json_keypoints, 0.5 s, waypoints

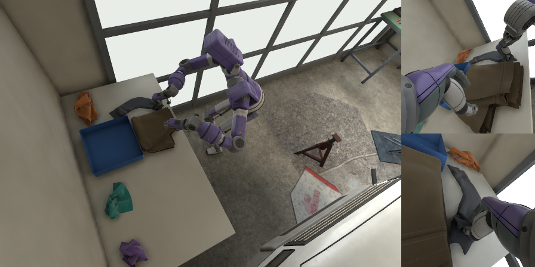R 592 -27 16, 1 0 -100, 92 -39 1, 0, tips 15 41 122, 17 57 125, 4 55 124, -12 52 122. L 526 265 164, 15 -8 -99, -85 50 -17, 51, tips 15 -14 124, 21 -80 126, 4 -80 126, -12 -81 122. Base. Camera 680 972 1469, -22 -43 -87, -97 20 15
{"right": {"points": [591.0, -27.1, 136.0, 583.2, -23.1, 15.9, 601.6, -30.9, 16.1], "thumb": [15.2, 41.4, 122.1], "index": [17.0, 57.1, 124.6], "middle": [4.0, 55.2, 123.9], "ring": [-12.4, 52.4, 121.6]}, "left": {"points": [508.0, 275.3, 282.2, 495.5, 283.2, 157.9, 556.2, 247.6, 170.0], "thumb": [15.2, -13.5, 124.2], "index": [21.0, -80.1, 125.7], "middle": [3.8, -79.9, 125.5], "ring": [-12.4, -80.6, 121.7]}, "base": [0.0, 0.0, 0.000]}

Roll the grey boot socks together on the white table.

{"right": {"points": [595.3, -28.4, 152.8, 586.1, -24.7, 32.8, 604.4, -32.7, 32.8], "thumb": [19.4, 69.9, 107.0], "index": [19.9, 37.1, 115.7], "middle": [4.7, 46.6, 120.0], "ring": [-12.4, 51.5, 121.6]}, "left": {"points": [508.4, 275.3, 282.0, 495.7, 283.2, 157.7, 556.7, 247.4, 169.8], "thumb": [15.4, -13.4, 124.2], "index": [21.0, -79.6, 125.7], "middle": [3.8, -79.3, 125.5], "ring": [-12.4, -79.9, 121.7]}}
